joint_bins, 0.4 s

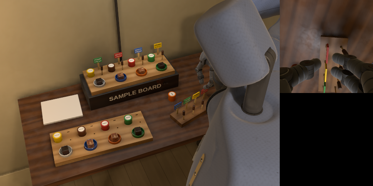R joints 73 120 -103 107 -57 7 -66, 210 -841 136, 8 12 -99, -79 61 0, 20, tips 0 -22 177, 15 21 178, -15 20 179. Torso joints 886. Base. Camera 110 559 1298, 23 -71 -66, -96 -27 -4

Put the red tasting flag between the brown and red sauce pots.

128 126 120 126 137 126 126 33 128 128 128 128 128 128 128 128 128 128 128 128 128
